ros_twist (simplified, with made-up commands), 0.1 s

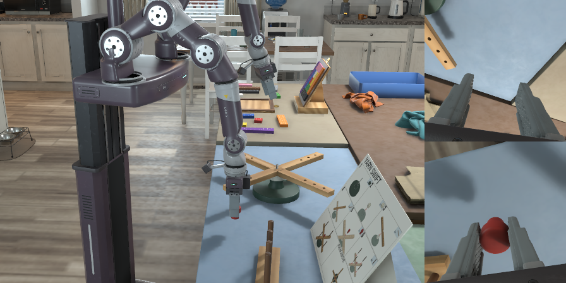R 405 -165 76, 1 -1 -100, -23 97 -1, 33. L 387 378 309, 27 16 -95, -50 87 1, 54. Base. Camera 783 -1507 808, -30 89 -34, 95 32 0

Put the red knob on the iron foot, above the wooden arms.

right_twist: {linear: {x: 0.034, y: 0.192, z: 0.065}, angular: {x: -0.01, y: 0.05, z: 1.03}}
right_gripper: {position: 0.024}
left_twist: {linear: {x: 0.000, y: 0.000, z: 0.000}, angular: {x: 0.00, y: 0.00, z: 0.00}}
left_gripper: {position: 0.054}
cmd_vel: {linear: {x: 0.000, y: 0.000}, angular: {z: 0.00}}
